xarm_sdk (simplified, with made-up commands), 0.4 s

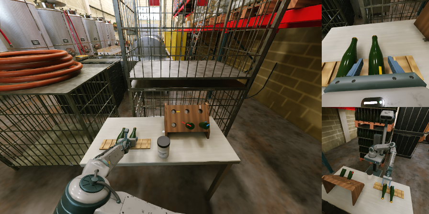R 556 439 866, 81 10 -57, 12 -99 0, 73. Base. Camera 12 159 1523, 83 8 -55, 10 -100 0
arm.set_servo_cartesian([556.0, 439.5, 865.9, -179.6, -55.0, 6.7])
arm.set_gripper_position(567)
base.move(0.0, 0.0, 0.0)

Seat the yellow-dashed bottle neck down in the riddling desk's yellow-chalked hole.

arm.set_servo_cartesian([577.5, 441.8, 842.9, -179.7, -55.0, 6.7])
